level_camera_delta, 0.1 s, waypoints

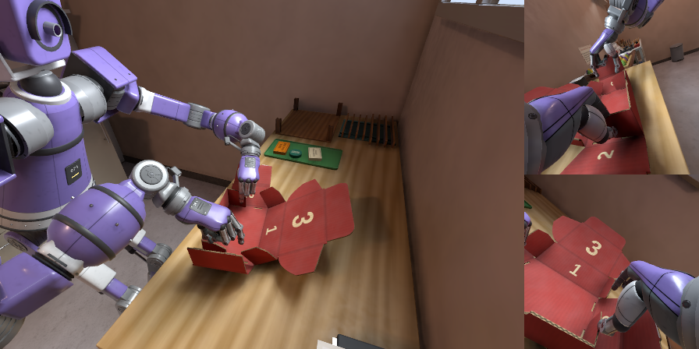R -99 460 373, 18 98 -3, 96 -19 -19, 41, tips 15 9 124, 15 87 125, 6 43 74, -10 40 66. L -75 514 581, -15 95 -25, -10 24 97, 0, tips 13 -41 123, 16 -54 126, 6 -45 63, -10 -44 55. Base. Camera 1372, -1 59 81, 100 2 0

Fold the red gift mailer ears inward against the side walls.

R500506500500500501506t501494500i500499500m500500500r500500500 L500501500500500500500t500502500i500499500m500500500r500500500 B500499500
